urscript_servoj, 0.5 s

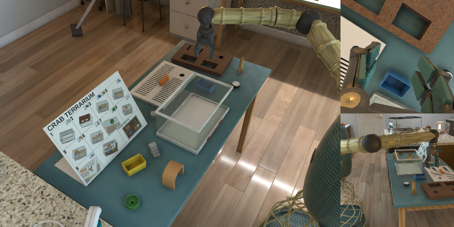R joints 108 49 73 79 97 92 103, 865 -416 154, 0 -10 -100, -96 -27 2, 65. Torso joints 490. Base. Camera 304 890 1102, 36 -61 -71, -86 -51 0
servoj([1.8851, 0.8506, 1.2808, 1.3763, 1.6951, 1.6036, 1.7926])
rq_move(106)
set_torso([0.490])
set_base([0.000, 0.000, 0.0000])

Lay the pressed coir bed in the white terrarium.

servoj([1.7765, 0.7951, 1.3076, 1.0513, 1.7490, 1.5491, 1.7540])
rq_move(107)
set_torso([0.491])
set_base([0.000, 0.000, -0.0002])
